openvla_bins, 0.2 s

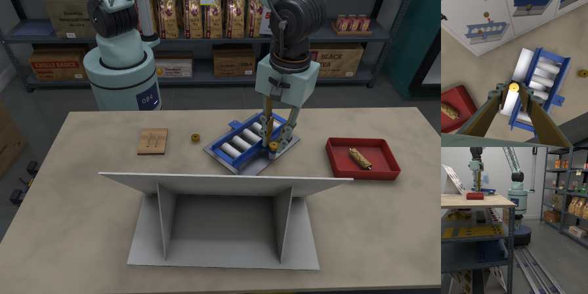R 150 -18 828, -1 70 71, -82 -41 40, 32. Base. Camera 1495, 1 -70 -71

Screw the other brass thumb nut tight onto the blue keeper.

127 123 122 128 128 128 47 128 128 128
